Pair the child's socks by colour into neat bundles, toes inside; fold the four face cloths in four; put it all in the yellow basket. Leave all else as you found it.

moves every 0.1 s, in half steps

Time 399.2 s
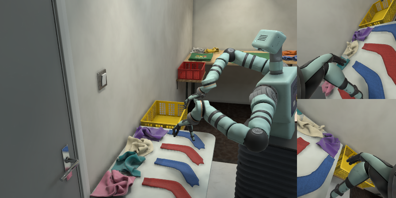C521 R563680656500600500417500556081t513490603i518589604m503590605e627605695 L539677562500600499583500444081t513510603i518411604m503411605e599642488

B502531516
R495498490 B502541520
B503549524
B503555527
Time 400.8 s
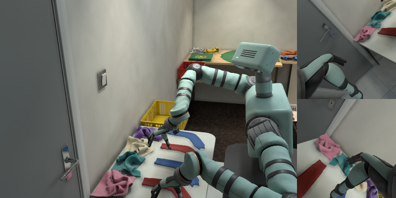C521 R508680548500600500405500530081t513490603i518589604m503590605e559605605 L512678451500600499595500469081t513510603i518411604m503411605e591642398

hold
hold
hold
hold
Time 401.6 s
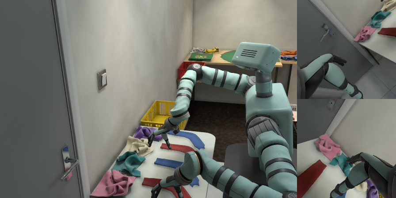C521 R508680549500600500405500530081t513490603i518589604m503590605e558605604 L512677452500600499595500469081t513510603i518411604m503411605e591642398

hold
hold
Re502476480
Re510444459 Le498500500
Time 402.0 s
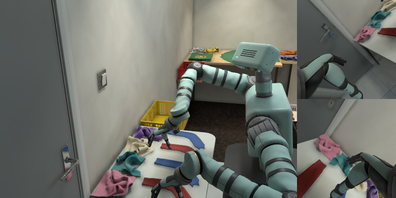C521 R508681549500600500405500530081t513490603i518589604m503590605e559603603 L512678452500600499595500469081t513510603i518411604m503411605e591643398

R504496500e515434448
Re518436440
R502498502500498500500t500505501i500495501m500495500e515454448 L504498504500502500500t500495501i500505501m500505500
R500500500500492500500t500510501i500490501m500489500e506484477 L507502511500504500500t500490501i500510501m500511500
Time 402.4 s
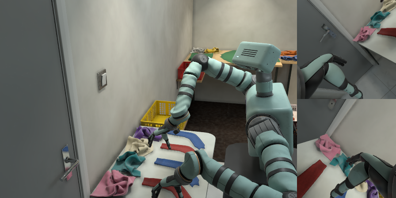C521 R508681548500600500404500529081t513493604i518585605m503587605e562590591 L513678452500600499595500468081t513507604i518415605m503413605e591642398

R500508498500486500500t500511501i500487501m500488500e498506500 L510510519500508500500t500489501i500513501m500512500
R496512498500480500500t500512500i500489500m500488500 L510512523500512500500t500488500i500511500m500512500
R496514496500476500500t500511500i500489500m500488500 L513514527500514500500t500489500i500511500m500512500
R497516494500472500500t500511500i500491500m500489500 L517518530500516500500t500497500i500501500m500501500
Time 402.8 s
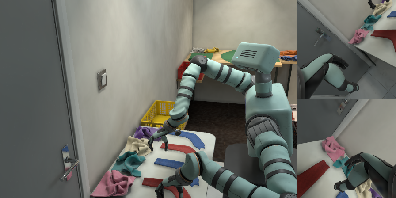C521 R507684547501600500401501512051t513507605i518570606m503571605e561592592 L515682458500600499591499460051t513493605i518429606m504429605e590644399

R497520492500470500500t500510500m500497500 L518520532500518502500t501483498i500510499m500506499
R495520494498470502500t500501500i500499500m500499500 L518520534502520502500t500496500i500503500m500504500
R495520494498472500500t500501500i500497500m500498500 L518522534502518500500t500488499i500508499m500506499
R497518494500470500500t501516497i500487498m500492499 L516520535500518500500t499504500i500498500m500501500
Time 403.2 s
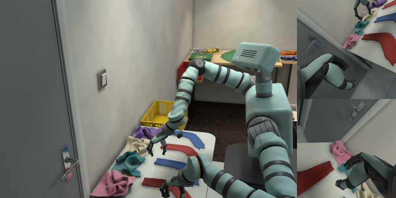C521 R505689546501600500401501489041t513513605i518565606m503567605e560596595 L518687465500600499585500447036t513483604i518436605m504433605e589647399

R497520494500470500500t500501500i500499500m500498500 L516520533500518500500i500498500
R495520492498470500500 L518520532500518500500
R495518492498470500500 L520520534500518500500
R497518494500472502500 L518520534502518500500
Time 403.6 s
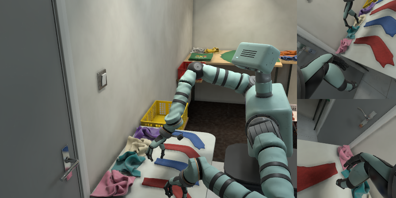C521 R504694544500600500406501467039t513514605i518565606m503565605e558601598 L522693472500600499576500435043t512489604i518433605m504433605e586649400

R497520494500472502500 L518520532502518500500e491524509
R495520492498470500500 L518520532500518500500e487526511
R495520494498470500500 L518522534500518500500
R497520494500470500500 L516522535500518500500
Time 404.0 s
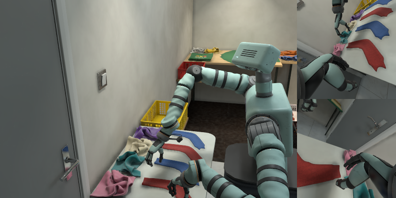C521 R502700542500600500416500446040t513513605i518565606m503566605e557605597 L525698479500600499567499425044t512489604i518433605m504432605e584655403

R497520492500470500500 L516520533502518500500
R495518492498472500500 L518520532502518500500
R495516492498472500500e500498428 L518520532500518500500
R495516492500470502500 L518520532500518500500
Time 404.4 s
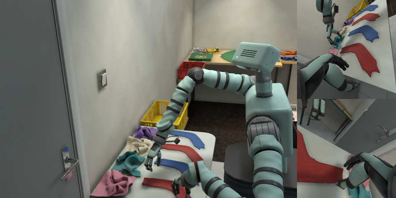C521 R501704540500600500431500428040t513513605i518565606m503566605e556605584 L528704486500600499556499417044t512489604i518433605m504432605e581660405

R497520494500470500500 L518520534502518500500
R498520496500470500500e494534485 L518520534502518500500
R497520494500470502500e494540497 L516520535500518500500
R497520492500472500500e494544497 L516520535500518500500
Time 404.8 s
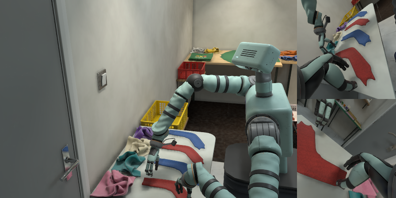C521 R499710538500600500450500414040t513513605i518565606m503566605e555612580 L532709494500600500543500410044t512489604i518433605m504432605e577665409

R497518494500472500500e494546499 L517520530500518500500
R497518494500474500500e496546500 L517518528500516500500
R498512496500478500500e498540502 L513514525500514500500
R500510498500484502500 L510510521500510500500
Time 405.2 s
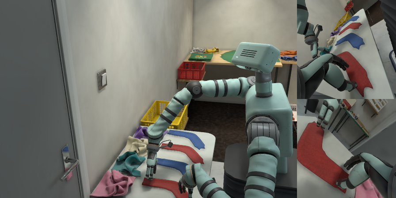C521 R498714537500600501467501406040t513513605i518565606m503566605e554621580 L534714500500600499532499405044t512489604i518433605m504432605e575670413

R500506498498488502500 L509506513500508500500
R502500500
R504496500500500500500 L502496504
L502496502
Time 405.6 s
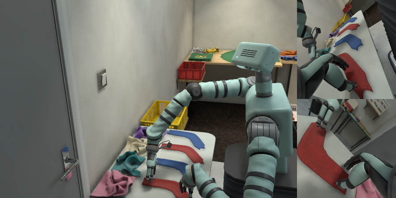C521 R498715537500600500470500405040t513513605i518565606m503566605e554623580 L535714501500600500530500405044t512489604i518433605m504432605e574671414

hold
hold
hold
R502494504 L502494502
hold
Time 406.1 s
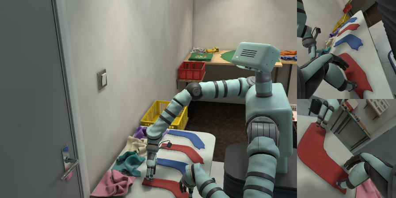C521 R498714537500600500470500405040t513513605i518565606m503566605e554623580 L535714501500600500530500405044t512489604i518433605m504432605e574671414

hold
R504496500
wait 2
R502500502 L504500502
R502506502 L504506502
R504512502e499522508 L502512502
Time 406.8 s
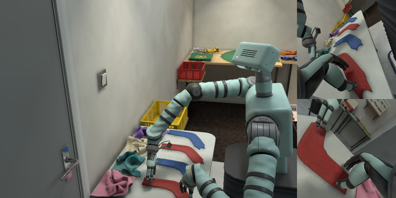C521 R498715537500600500470500405040t513513605i518565606m503566605e554624580 L535715501500600500530500405044t512489604i518433605m504432605e574672414

R504514502e499524510 L502514502
R502514502 L502516500
R502516502 L502516500
R502512502 L502512502
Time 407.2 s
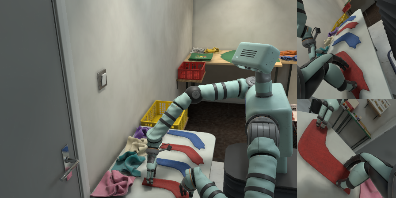C521 R498719537500600500470500405040t513513605i518565606m503566605e554628581 L535719501500600500530500405044t512489604i518433605m504432605e576674415

R504508502 L502508502
R504504502 L502504500
hold
hold
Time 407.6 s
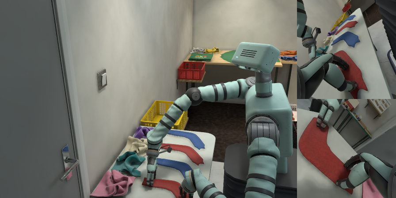C521 R498721537500600500470500405040t513513605i518565606m503566605e554630581 L535721501500600500530500405044t512489604i518433605m504432605e577674415

L502498502
R502500502 L502500502
R502502502 L502502502
L502502502
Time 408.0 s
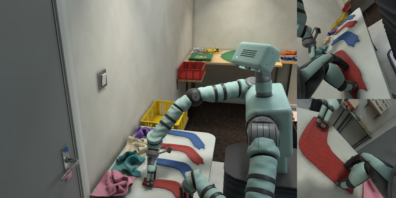C521 R498722537500600500470500405040t513513605i518565606m503566605e554631581 L535722501500600500530500405044t512489604i518433605m504433605e577675416

hold
hold
Rt500502500i500496500m500497500 Lt500497500i500503500m500502500
Rt500505500i500494500m500495500 Lt500495500i500505500m500504500
Rm500495500 L502500502t500495500i500505500m500504500
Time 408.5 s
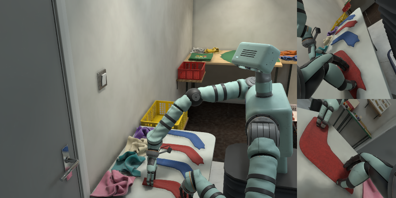C521 R498722537500600500470500405033t513516605i518561606m503562605e554631581 L535722501500600500530500405038t512486604i518436605m504435605e577675416

Rt500505500i500494500m500495500 Lt500495500i500505500m500504500
Rt500505500i500494500m500495500 L502498500i500505500m500504500
R502500500t500505500i500494500m500495500 Lt500496500i500505500m500504500
Rt500505500i500493500m500495500 Li500505500m500504500
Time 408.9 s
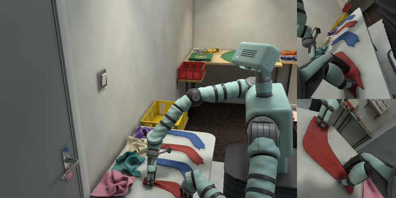C521 R498722537500600500470500405022t513521605i518555606m504556605e554631581 L535722501500600500530500405029t512482604i518441605m504440605e577675416

R504498502t500505500i500493500m500495500 Lt500497500i500505500m500504500
Rt500505500i500493500m500495500 Lt500497501i500505500m500504501
Rt500505500i500493500m500495500 Lt500496501i500506500m500504501
Rt500506500i500492499m500495500 Lt500496500i500506500m500504500
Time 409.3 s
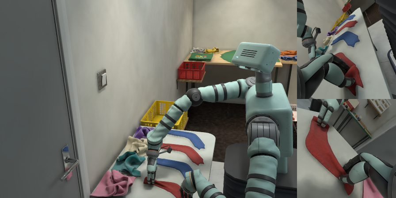C521 R498722537500600500470500405009t513527605i518547606m504550605e554631581 L535722501500600500530500405020t512478605i518446606m504445605e577675416

Rt500506500i500492499m500495500 Lt500494500i500506500m500505500
Rt500506500i500493498m500495500 Lt500493500i500507500m500505500
Rt500507499i500494498m500495500 Li500507500m500505500
Rt500508499i499498499m500495500 Lt500494499i500508499m500505499
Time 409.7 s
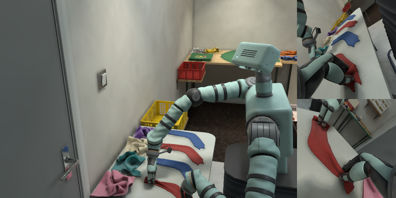C521 R498722537500600500470500405002t513530606i519544606m504545606e554631581 L535722501500600500530500405008t512472605i518452606m504450605e577675416

Rt500503499m500494500 Lt500493500i500509499m500505500
Rm500494499 Li500508498m500505500
Rt500510497i499494498m500497498 Lt500494500i500507498m500505500
Rt501519494i499489496m500496497 Li500504499m500506500
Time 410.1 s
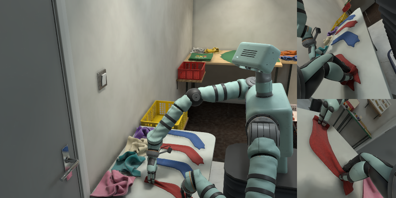C521 R498722537500600500470500405001t513530606i518545606m503542606e554631581 L535722501500600500530500405000t512469606i518457606m504455606e577675416

Rt502526490i499484494m501494496 Lt500497499m500506500
Rt502526490i499483493m501493496 Lm500507499
Lt501486496i499508497m500503498
Rt503526489 Lt502478493i498513495m500505496
Ri501483493 Lt503472489i497517492m501507495
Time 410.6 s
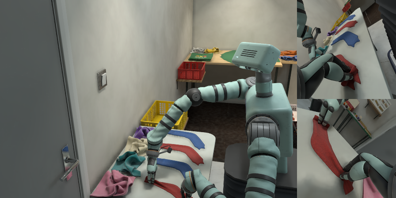C521 R498722537500600500470500405000t512531606i515545606m504543606e554631581 L535722501500600500530500405000t513468606i519457606m503457606e577675416

hold
hold
Rm500491496
hold
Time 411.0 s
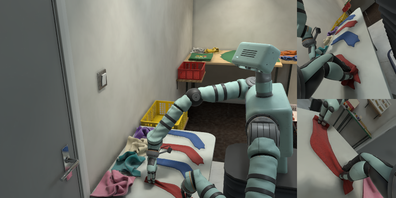C521 R498722537500600500470500405000t514531606i519544606m503543606e554631581 L535722501500600500530500405000t513468606i519457606m505457606e577675416

hold
hold
hold
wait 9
R502490502 L502492502e504504502
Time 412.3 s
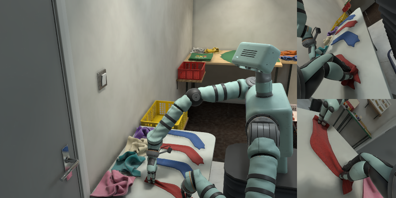C521 R498721537500600500470500405000t514531606i519544606m502542606e554631581 L535721501500600500530500405000t513468606i519457606m505457606e577675416

R502480502 L504480502
R502468502t501526489 L504468500
R502460502 L502462500
R504454502t501526489 L502456502
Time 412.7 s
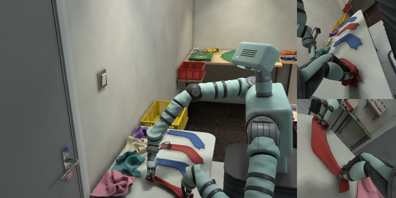C521 R498715537500600500470500405000t514532606i519544606m502541605e554625581 L535715501500600500530500405000t513467606i519457606m505457606e575673415

R504450502 L502452502
R502450502 L502448500
R502450502i497483492 L502450500
R502452502 L502454502
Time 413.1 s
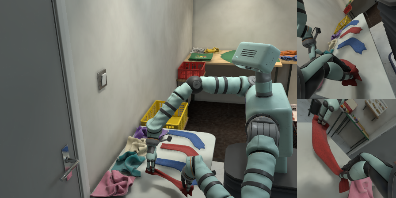C521 R498704537500600500470500405000t514532606i519545606m502541605e555615582 L535704501500600500530500405000t513467606i519457606m505457606e570666412

R502458502 L502458502
R504466502 L504466500e490486497
R504474502 L502476500e494492499
R502486502 L502486502
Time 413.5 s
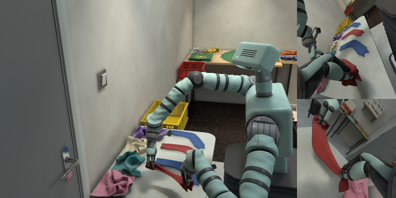C521 R498698537500600500470500405000t514533605i519545606m502541605e556609582 L535698501500600500530500405000t513467606i519457606m505457606e568662411

R502494502
hold
hold
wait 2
R508498517 L508496517
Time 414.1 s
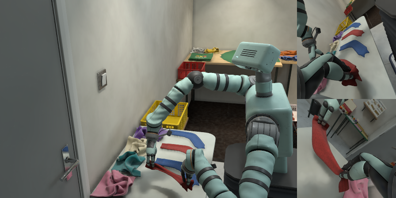C521 R498698537500600500470500405000t514533605i519545606m502541605e556609582 L535698501500600500530500405000t513467606i519457606m505457606e567662411

R514498537 L514496535
R518496552 L517496550
R521496564 L521498564
R524498574 L526496572
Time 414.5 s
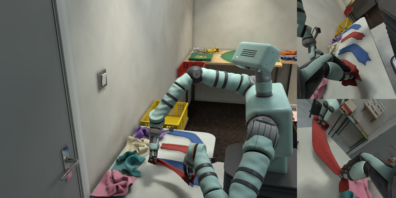C521 R502698549500600500470500405000t514533605i519545606m502541605e556605591 L539698513500600499530499405000t513467606i519457606m505457606e560668420

R526498578 L526496576502502500500e459548573
R526496578500502500500 L526496576e462546578
R526496578 L526496574500502500500e464538580
R526498576 L526496572
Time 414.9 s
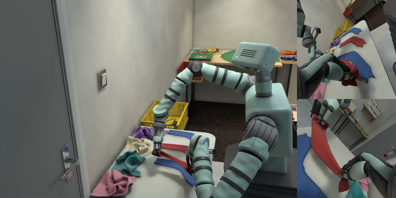C521 R508698566499600500469499405000t514533605i519545606m502541605e560602605 L544698530500600500529500404000t513467606i519457606m505457606e551678437

R526498574 L525496570
R524498572 L525496568
R523498570 L525498566
R523498568 L525498564500502500500
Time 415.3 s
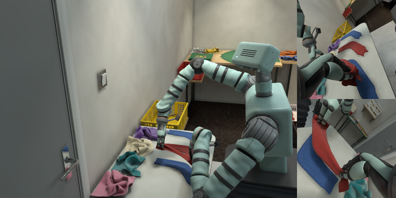C521 R513698582500600499469499405000t514533605i519545606m502541605e564600616 L549698545500600500529500404000t513467606i519457606m505457606e546683454

R521498566502502500500 L523496564e496516573
R523498564 L523498562e499514568
R523498562 L522498558502502500500e499510564
R520498560500500498500 L520498556e500506560
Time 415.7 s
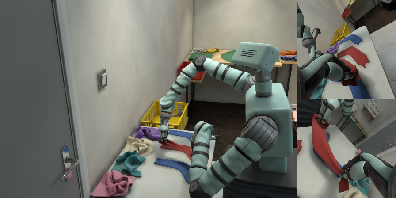C521 R517698597500600500468500405000t514533605i519545606m502541605e569599625 L554698559500600500528500404000t513467606i519457606m505457606e545685471

R520498558 L520498556e504502560
R520498556500502500500 L520498554
R520498556 L522500552
R520498554 L520500552500502500500
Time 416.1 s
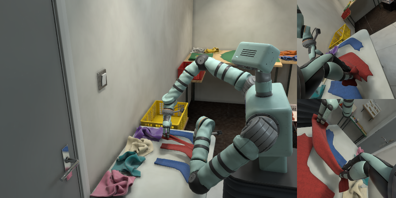C521 R522698609500600499467499406000t514533605i519545606m502541605e574600632 L558698572500600500527500404000t513467606i519456606m505457606e546685484

R518500554 L519502550e495484547
R520514554 L521514550e490480541
R523530550 L521528548e504492536
R518544536e505544524 L516544535e516508518
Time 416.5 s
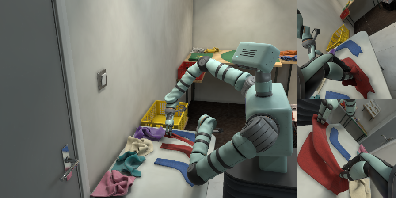C521 R526704621500600499467499406000t514533605i519545606m502541605e578604638 L563703583499600499527499404000t513467606i519456606m505457606e546683494

R510554519 L510556517e518516498
R500554502 L500558502
R493550493 L493554493
R493542489 L491544487
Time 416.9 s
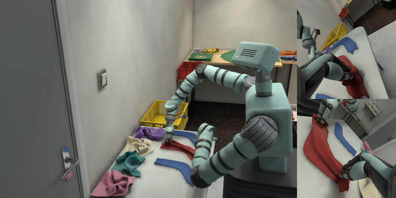C521 R526716622500600499467500406000t514533605i519545606m502541605e576615640 L562716584500600499527499404000t513467606i519456606m505457606e549686493

R493532489 L490536485
R495516490 L495520488
hold
hold
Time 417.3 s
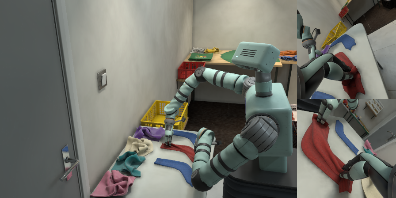C521 R525720621500600500467500406000t514533605i519545606m502541605e574619639 L561720583500600500527500404000t513467606i519456606m505457606e550687490

hold
hold
R500500498t500521491i497485494m501496497 L500502498t502478491i497514494m499505496
R500504498t499504497i499500499m501508500 L500506496t500495497i499499499m499493499
R502502498t499485499i501517500m500518500 L502504496t499515499i500482500m499481500
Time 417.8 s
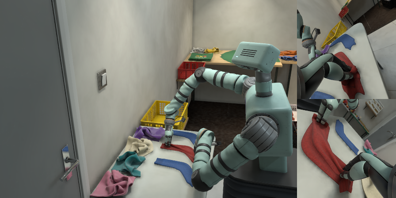C521 R525721621500600500467500406000t513533605i515547607m503542605e574620638 L561721583500600500527500404000t513466605i521455606m504454605e550687490

Rt499478500i502520500m500521501 Lt499523499i498477499m500479500
Rt499476500i501521498m501517500 Lt500524499i497477498m500483500
Rt500488499i500510498m501512499 Lt500513500i498488499m500490500
Rt500496499i500503499 Lt500505500i499496500m500496500
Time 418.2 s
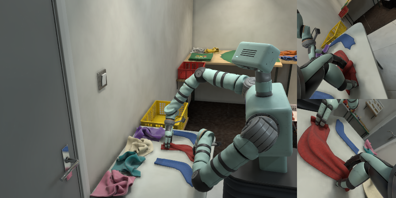C521 R525721621500600500467500406043t513511605i518568605m503565605e574620639 L561721583500600500527500404044t513489604i517431605m504433605e550687489

Rm500503500 Lt500501500
Li500501500
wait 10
R501496494 L502498496
hold
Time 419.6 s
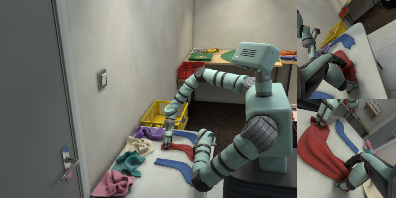C521 R525721621500600500467500406044t513511604i518568605m504568605e574620638 L561721583500600500527500404046t513490604i517431605m504432605e550687489

hold
hold
R502486498 L500484498
R502474498 L500472500
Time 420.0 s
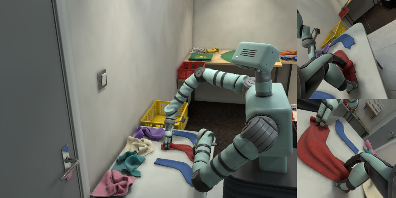C521 R525720620500600500467500406044t513511604i518568605m504568605e574619638 L561720583500600500527500404046t513490604i517431605m504432605e550687489

R502462498 L502462500
R502456498 L502456500
R502452500 L500452498
R503450506 L498452496
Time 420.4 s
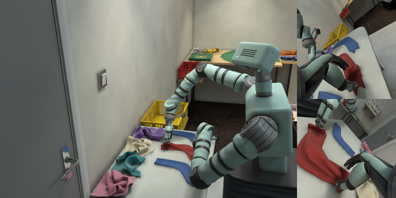C521 R525711621500600500467500406044t513511604i518568605m504568605e576611639 L561711583500600500527500404046t513490604i517431605m504432605e548685491

R503452514 L497452492
R504454522 L495454488
R505456532 L494456485
R506458540 L494458481
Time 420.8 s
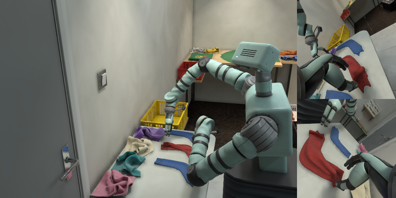C521 R525702626500600500467500406044t513511604i518568605m504568605e580605640 L560701581500600500527500404046t513490604i517431605m504432605e545682492

R507462544 L492464479
R509468543 L492470479
R508476537 L492478481
R505482528 L494482485
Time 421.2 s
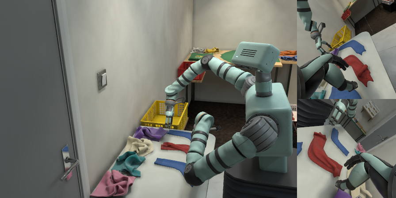C521 R527695636500600499467499406044t513511604i518568605m503568605e584603643 L558695577500600500527500404046t513490604i517431605m504432605e542680490

R503490514 L499490490
hold
R502496498
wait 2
R500496496 L500496496
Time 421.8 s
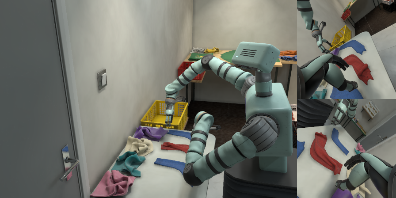C521 R527694638500600500467500406044t513511604i518568605m504568605e584603644 L557694576500600500527500404046t513490604i517431605m504432605e542680490

R499496494 L499496494 B500499500
R501496492 L499496492 B500497500
R501498490 L499498490 B500496500
R499498488 L499498490 B500495500
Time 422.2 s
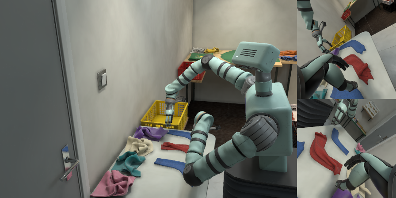C521 R527694638500600500467500406044t513511604i518568605m504568605e584603644 L557694575500600500527500404046t513490604i517431605m504432605e542680489

R497496486 L499496488 B500494500
R496496484 L498496484 B500493500
R498496482 L496498482 B500492500
R496496480 L494498481 B500491500
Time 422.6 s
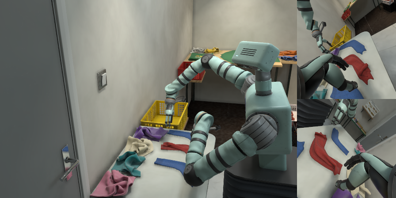C521 R527694637500600500467500406044t513511604i518568605m504568605e584602646 L557694575500600500527500404046t513490604i517431605m504432605e542680489

R496496478 L496498478 B500490500
R495496476 L495498476 B500489500
R495496476 L495496476 B500488500
R495496474 L493496475 B500487500
